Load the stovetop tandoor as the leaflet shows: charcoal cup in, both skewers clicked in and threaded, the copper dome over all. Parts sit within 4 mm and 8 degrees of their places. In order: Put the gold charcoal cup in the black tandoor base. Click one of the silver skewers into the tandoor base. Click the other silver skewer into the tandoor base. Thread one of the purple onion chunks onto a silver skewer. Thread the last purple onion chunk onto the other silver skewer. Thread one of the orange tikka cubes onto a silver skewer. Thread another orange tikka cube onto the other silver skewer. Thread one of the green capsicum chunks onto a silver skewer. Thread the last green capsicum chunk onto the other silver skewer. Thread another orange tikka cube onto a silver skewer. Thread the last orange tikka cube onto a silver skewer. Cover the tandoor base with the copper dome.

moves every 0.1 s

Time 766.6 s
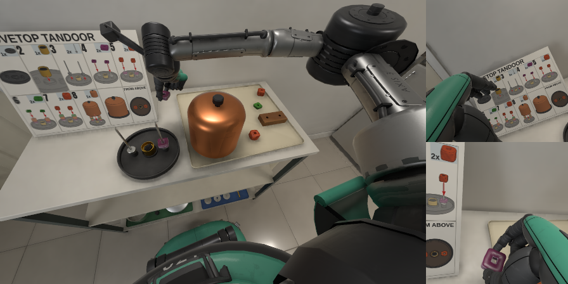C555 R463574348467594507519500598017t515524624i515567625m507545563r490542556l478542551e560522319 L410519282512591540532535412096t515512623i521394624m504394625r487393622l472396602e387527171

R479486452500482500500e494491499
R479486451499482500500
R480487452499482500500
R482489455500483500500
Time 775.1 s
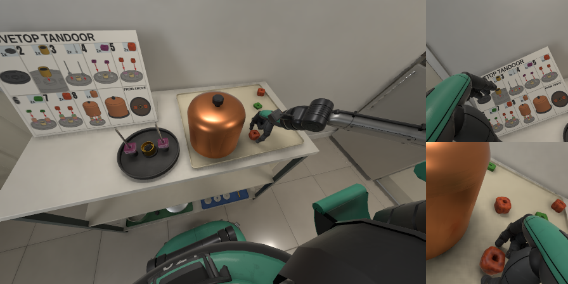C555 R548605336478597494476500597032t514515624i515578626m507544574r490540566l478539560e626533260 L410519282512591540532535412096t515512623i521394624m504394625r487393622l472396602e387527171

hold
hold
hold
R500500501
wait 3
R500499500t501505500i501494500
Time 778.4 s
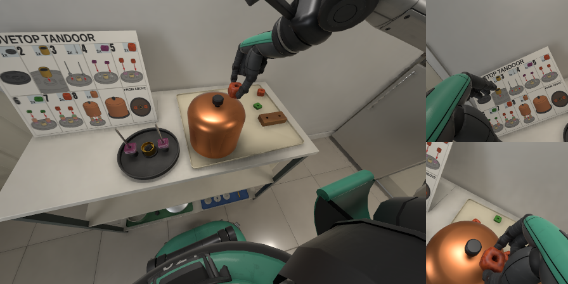C555 R516551329479598495476500597018t515523624i515567625m507545563r490543556l478542551e614524288 L410520283512591540532535412096t515512623i521394624m504394625r487393622l472396602e387527171

R447490489e460476542
R448491489
R447490489
R447493488
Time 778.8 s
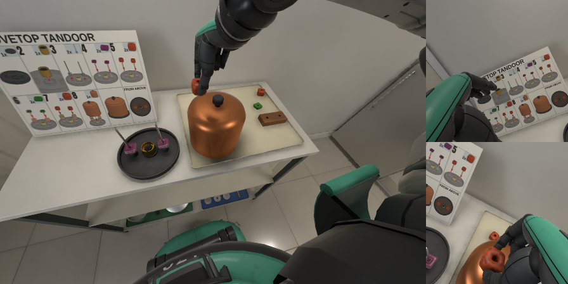C555 R493547324479598494476500597018t515523624i515567625m507545563r490543556l478542551e594514305 L410519282512591540532535412096t515512623i521394624m504394625r487393622l472396602e387527171

R450505488
R456518490e457494518
R470530494
R485536497
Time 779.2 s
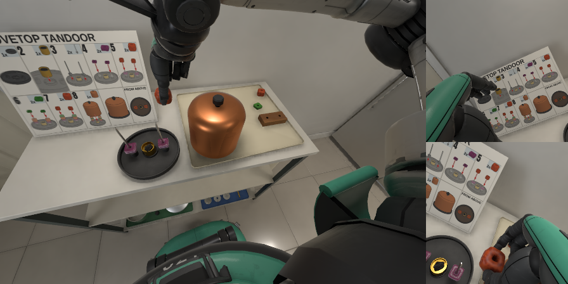C555 R474554320479598494476500597018t515523624i515567625m507545563r490543556l478542551e576512314 L410520282512591540532535412096t515512623i521394624m504394625r487393622l472396602e387527171

R496531499
R500520499
R501509499500500501500
hold
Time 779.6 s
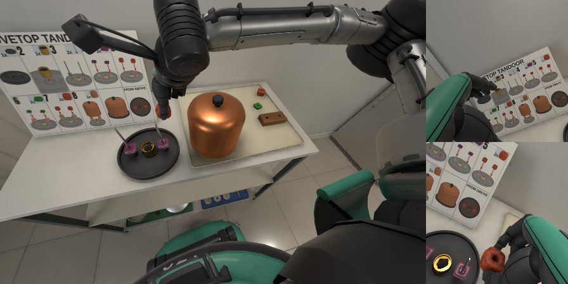C555 R473563319478597494476500597018t515523624i515567625m507545563r490543556l478542551e574516315 L410519282512591540532535412096t515512623i521394624m504394625r487393622l472396602e387527171

hold
hold
R494502500500499500500t500510498
R487505499
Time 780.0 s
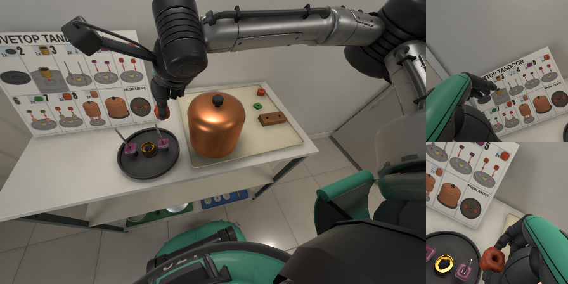C555 R471564319478597494475500597018t515523624i515567625m507545563r490543556l478542551e573516315 L410519282512591540532535412096t515512623i521394624m504394625r487393622l472396602e387527171

R483509498500498500500
R482513498e482501504
R488514498
R496514499
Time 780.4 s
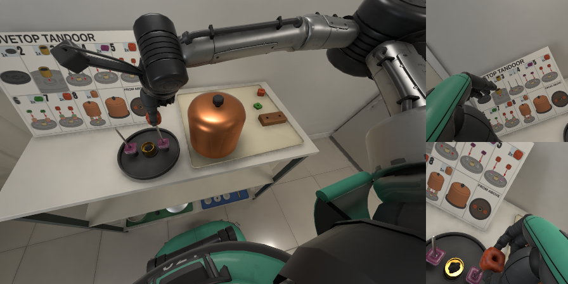C555 R465569318479597494474500596018t515523624i515567625m507545563r490543556l478542551e567517317 L410520282512591540532535412096t515512623i521394624m504394625r487393622l472396602e387527171

R500516500
R501519500
R500528500
R500536500
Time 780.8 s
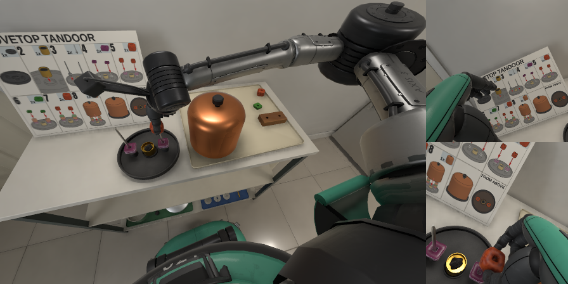C555 R465580318478597494473500596018t515523624i515566625m507545563r490543556l478542551e566522318 L410519282512591540532535412096t515512623i521394624m504394625r487393622l472396602e387527171

R500537501e497515502
R500533501e495512501
R500524500
R501516500
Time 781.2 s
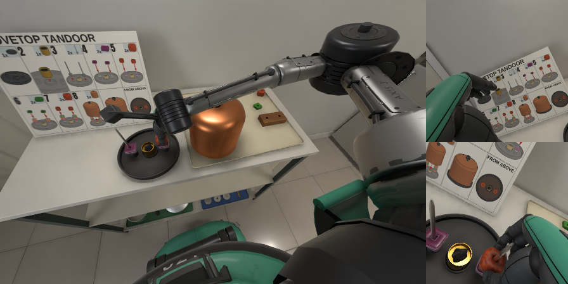C555 R465593318478597494473500596018t515522624i515566625m507545563r490543556l478542551e564528319 L410520283512591540532535412096t515512623i521394624m504394625r487393622l472396602e387527171

R500507500
R500502500
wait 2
Rt500506499i501495499
R500500500t499500500i500499500
Rt500499500i500501500
R500499500t500498500i500502500
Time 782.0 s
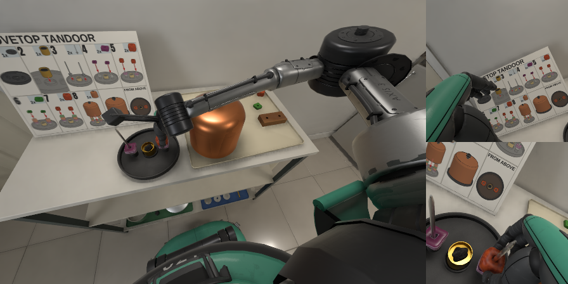C555 R465594318478597494473500596021t515520624i515567625m507545563r490543556l478542551e564529319 L410520283512591540532535412096t515512623i521394624m504394625r487393622l472396602e387527171

R501494500t500498500i500502500
R501486500t500498500i500503500
R500473500t500493500i500510500m500499504r500500503l500499503
R500461499t500494500i500509500m500499506r500499504e503480498
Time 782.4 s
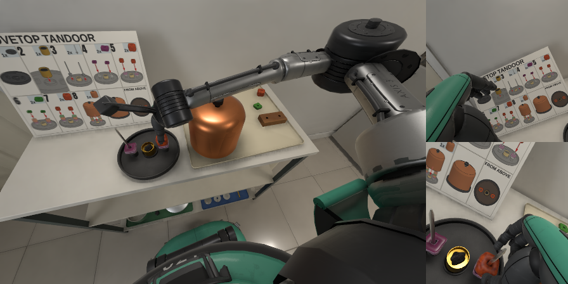C555 R465585319478597494474500596029t515516624i515574626m507544565r490543557l478541552e565527318 L410520282512591540532535412096t515512623i521394624m504394625r487393622l472396602e387527171

R500450499t500497500r500498507l501498506e504474497
R502447503t500501500m499500506l500499503e507476496
R508460517500501499500m499500506r499500503l500500503e513483495
R515476534500503500500r500500502l500500502
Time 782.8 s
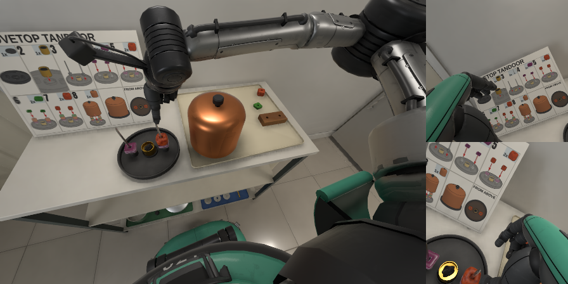C555 R468567323478598494475500597031t515515624i515578625m506544572r490541563l478540557e569517317 L410519282512591541532535412096t515512623i521394624m504394625r487393622l472396602e387527172

R520492546500504500500r500500502
R522504550500504500500
R522508552500504500500r500500502l501500501
R522508552500504500500r500499501
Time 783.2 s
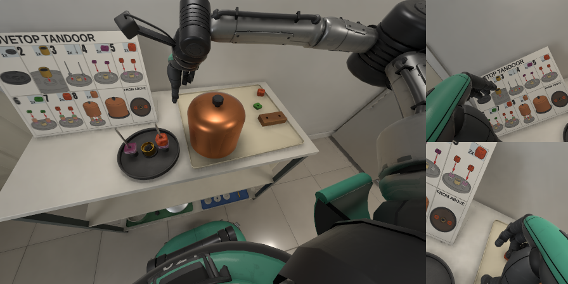C555 R477568345478597495481500598031t515515624i515578625m506544574r490541566l479540558e577520315 L410520282512591540532535412096t515512623i521394624m504394625r487393622l472396602e387527171

R523508551500505500500e513504496
R525508550500505501500l500499501
R528508549501505501500
R531509547501505500500
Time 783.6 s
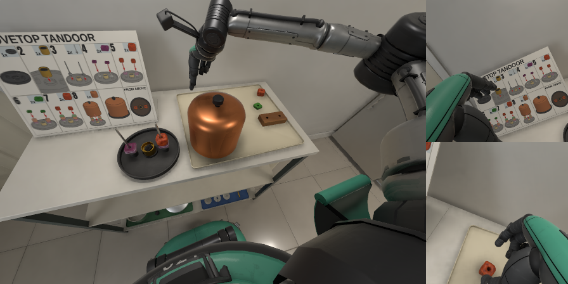C555 R488572367478597497487500599031t515515624i515578625m506544574r490540566l479539559e582522313 L410519282512591540532535412096t515512623i521394624m504394625r487393622l472396602e387527171

R535509544501505500500
R539509540500505500500e512504495
R543509536500505500500e516503492
R546508532501506500500e517503491
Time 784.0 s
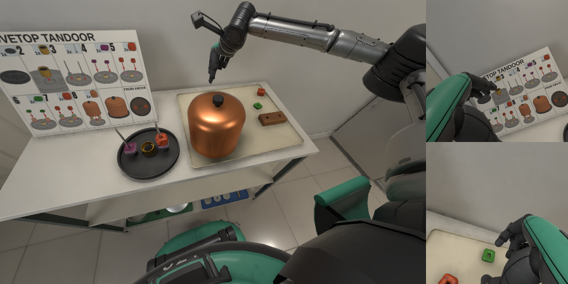C555 R506576384478597498495501600031t515515624i515578625m506544574r490540566l478539559e588525311 L410519282512591540532535412096t515512623i521394624m504394625r487393622l472396602e387527171

R549509526501506500500
R552509521500505500500
R553509517500505500500
R555509513501505500500
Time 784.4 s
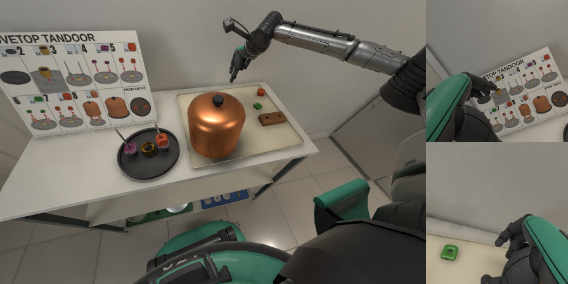C555 R528580393478597500502500600031t515515624i515578625m506544574r490540566l478539559e596527306 L410520282512591540532535412096t515512623i521394624m504394625r487393622l472396602e387527171

R555508510501504500500
R556508508500504500500e521501482
R556508507500505500500
R555508507500505500500
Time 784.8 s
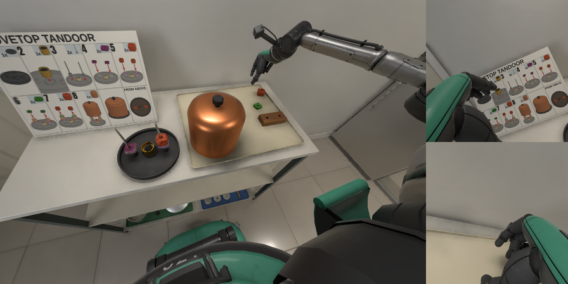C555 R552583396478597502509500600031t515515624i515578625m506544574r490540566l478539559e605529299 L410519282512591540532535412096t515512623i521394624m504394625r487393622l472396602e387527171

R552509507500504500500
R546506506500503500500
R534505504500503500500
R520503503
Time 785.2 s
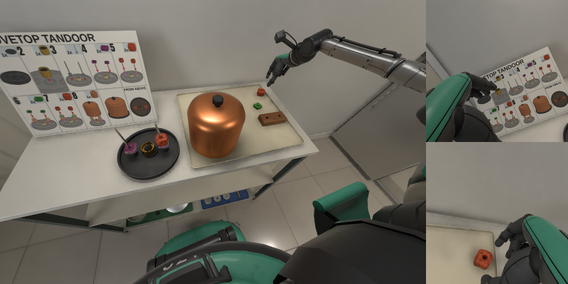C555 R570586399478597503514500599031t515515624i515578625m506544574r490540566l478539559e609531294 L410519282512591540532535412096t515512623i521394624m504394625r487393622l472396602e387527171

R509501501
hold
hold
R500500500
R500500501
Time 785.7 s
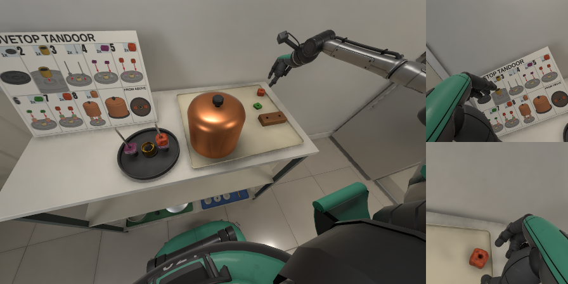C555 R571586399478597503514500599031t515515624i515578625m506544574r490540566l478539559e610531294 L410520282512591540532535412096t515512623i521394624m504394625r487393622l472396602e387527171

R499504503
R497511506
R495521511
R493528515500499500500
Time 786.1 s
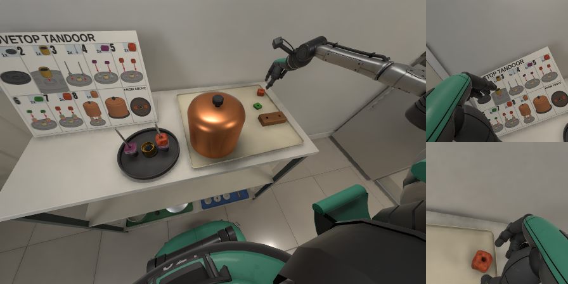C555 R570593402478597503514500599031t515515624i515578625m506544574r490540566l478539559e607532297 L410519282512591540532535412096t515512623i521394624m504394625r487393622l472396602e387527171

R495530512e486506514
R498527506e491504508
R500520502
R500515499
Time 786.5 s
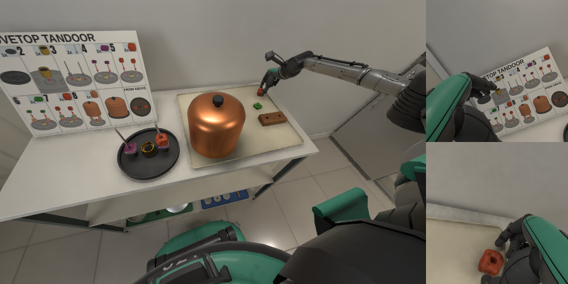C555 R568604405478597503513500599031t515515624i515578625m506544574r490540566l478539559e603534301 L410519282512591540532535412096t515512623i521394624m504394625r487393622l472396602e387527171

R500508499
R500502500
hold
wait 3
Rt500505500i500495500
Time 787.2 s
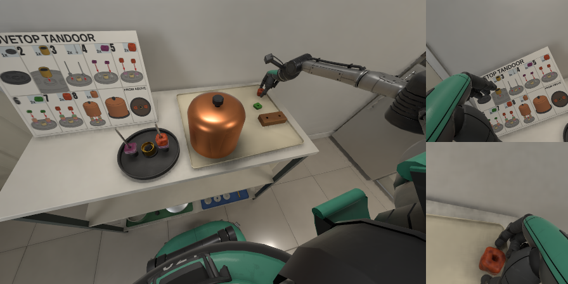C555 R569605405478597503513500599031t515515624i515578625m506544574r490540566l478539559e602535301 L410520282512591540532535412096t515512623i521394624m504394625r487393622l472396602e387527171

R500499500
Rt500505500i500495500
R500499500t500504500i500495500
Rt500504500i500495500
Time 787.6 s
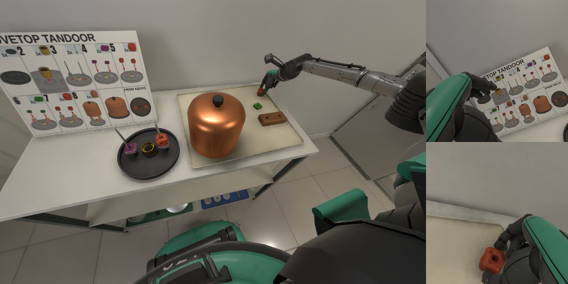C555 R569605405478597503513500599023t515521624i515573626m506544574r490540566l478539559e602535301 L410520282512591540532535412096t515512623i521394624m504394625r487393622l472396602e387527171

Rt500504500i500495500
Rt500504500i500494500
Rt500502499i500497499
Rt501506498i501493498m500500499r500501499l500500499
R500499500t501511498i501489497m500500497r500500497l501500497
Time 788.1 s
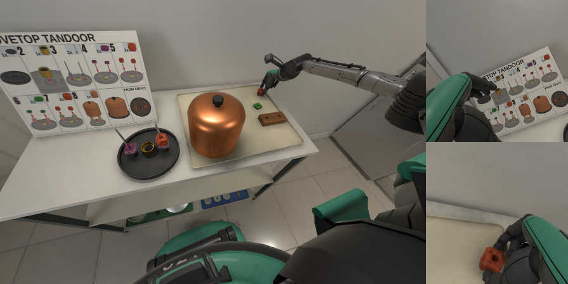C555 R569605405478597503513500599019t515523624i515569625m506544574r490540566l478539559e602535301 L410520282512591540532535412096t515512623i521394624m504394625r487393622l472396602e387527171

R500493500t501512498
R499486500m500500497r500500497l501501497
R496475498i501489498m500500497r500500497l501501497
R488467497500499500500m500500497r500500497
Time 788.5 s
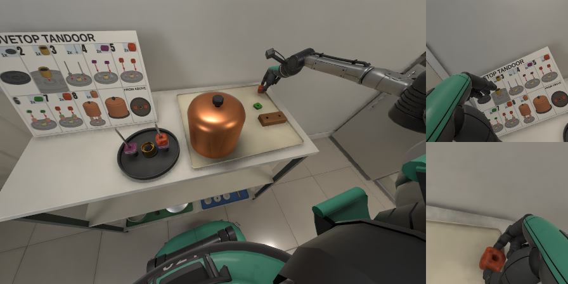C555 R568599405478597503513500599017t515524624i515568625m506544570r490540562l479540555e603533300 L410520282512591540532535412096t515512623i521394624m504394625r487393622l472396602e387527171

R470471494500498500500m500500497r500500497l500500498
R453483491500497500500m500500497r500500497l500500498
R445489490500496500500e489494510
R444490489499496500500m500500497r500501498l500501498e486493512
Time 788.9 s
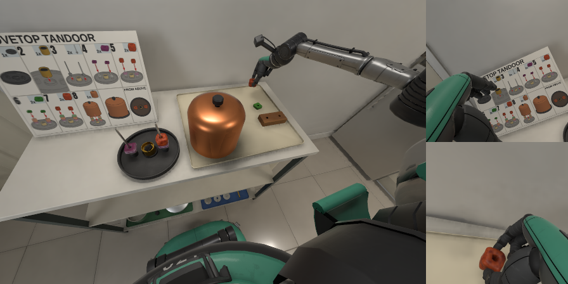C555 R550590401478597502509500600017t515524624i515568625m506544566r491540559l479540553e601531302 L410520282512591540532535412096t515512623i521394624m504394625r487393622l472396602e387527171

R444489489499496500500e484493512
R444489489500496500500
R445489488500496500500m500501498r499501499l500501499
R445490487500496500500
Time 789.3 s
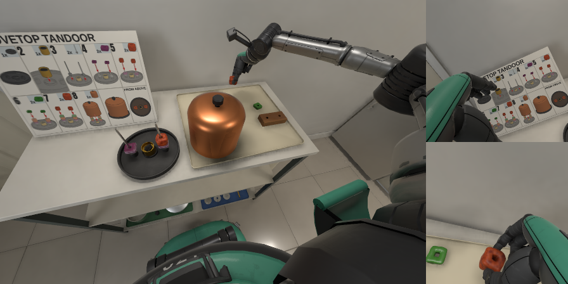C555 R526586397478597501503500600017t515524624i515568625m506544564r490541557l479541551e594529308 L410519282512591540532535412096t515512623i521394624m504394625r487393622l472396602e387527171

R446489485500496500500
R447489481500496500500t500511497r500501499e477493512
R449488477500497500500e477491511
R450488474500496500500e479493509
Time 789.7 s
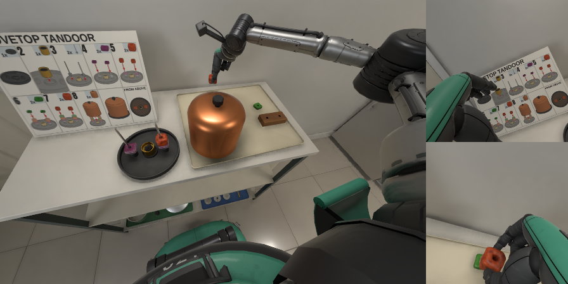C555 R503581389478597499498500600017t515524624i515568625m506545562r490542556l478542551e584526313 L410520282512591540532535412096t515512623i521394624m504394625r487393622l472396602e387527171

R453489470500496500500e480495508
R455489466500496500500e482494506
R458489463500496500500e483494505
R461488460500496500500e481492505
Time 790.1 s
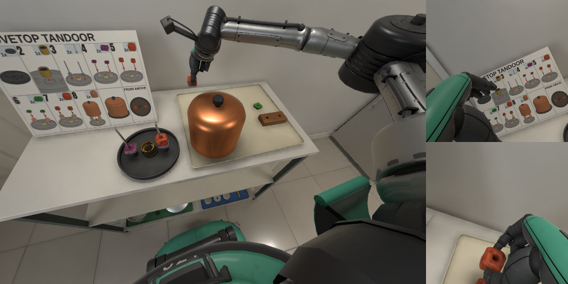C555 R484576374478597498492500600017t515524624i515568625m506545562r490542556l478542551e576524316 L410519282512591540532535412096t515512623i521394624m504394625r487393622l472396602e387527171

R464489457500496500500e483492504
R467489454500496500500e484492503
R470490452499496500500e484493503
R473489451499496500500e483492502
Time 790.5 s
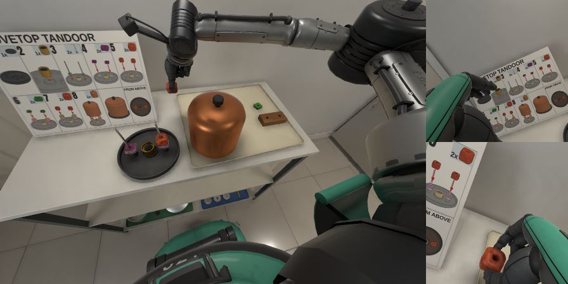C555 R469571355478597497486500599017t515524624i515568625m506545562r490542556l478542551e569520317 L410519282512591540532535412096t515512623i521394624m504394625r487393622l472396602e387527171

R475491450499496500500e480493502
R475489449500496500500e479489501
R475491449500496500500
R475489450500496500500
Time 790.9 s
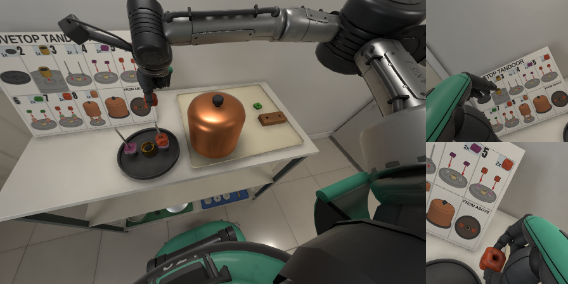C555 R458567333478597496481500598017t515524624i515568625m506545562r490542556l478542551e560516318 L410520282512591540532535412096t515512623i521394624m504394625r487393622l472396602e387527171

R477491453
R480492459500497500500
R485494470
R491496481499498500500
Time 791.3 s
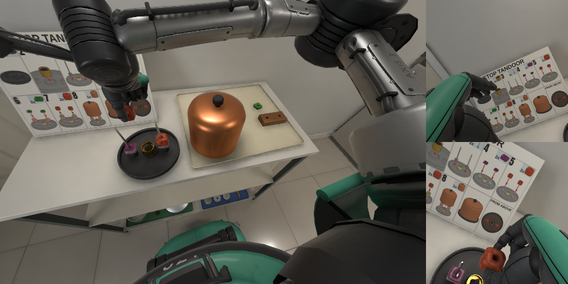C555 R450564316478597495477499597017t515524624i515568625m506545562r490542556l478542551e549514317 L410520282512591540532535412096t515512623i521394624m504394625r487393622l472396602e387527171

R496498491
hold
hold
hold
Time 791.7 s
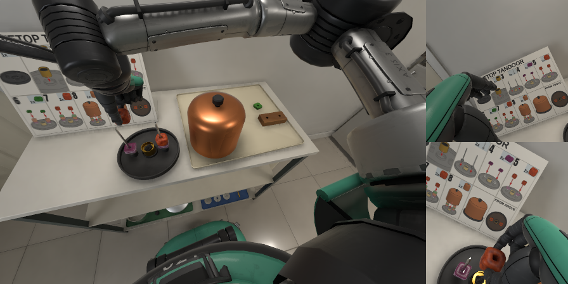C555 R448563313478597494476500597017t515525624i515568625m506545562r490542556l478542551e547514317 L410519282512591540532535412096t515512623i521394624m504394625r487393622l472396602e387527171

R493501499500501500500e492495498
R487504498e484497497
R482508497500502499500t500510498i502489497r500501500
R482511497500502500500
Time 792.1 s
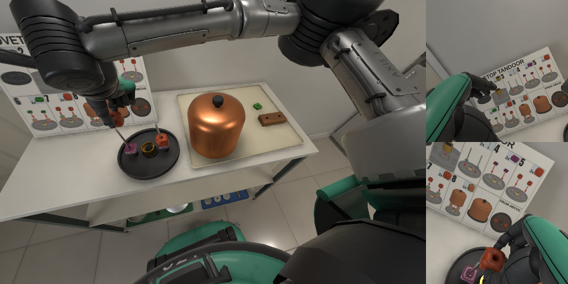C555 R443566312478598495478501598017t514524624i515568625m506545562r490542556l478542551e542514316 L410520283512591540532535412096t515512623i521394624m504394625r487393622l472396602e387527171

R488514498
R496515500
R500516501
R501519500
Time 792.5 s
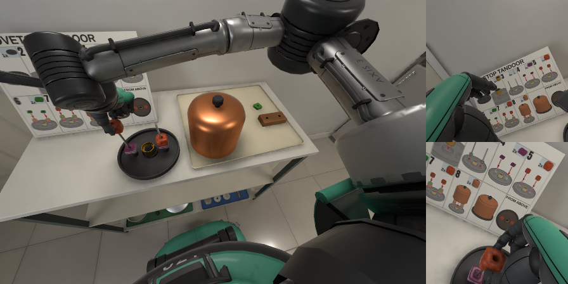C555 R440573312478597495479500598017t514524624i515568625m506545562r490543556l478542551e538517316 L410520283512591540532535412096t515512623i521394624m504394625r487393622l472396602e387527171

R500528499
R500536500e495514501
R500537500e496513501
R500533500
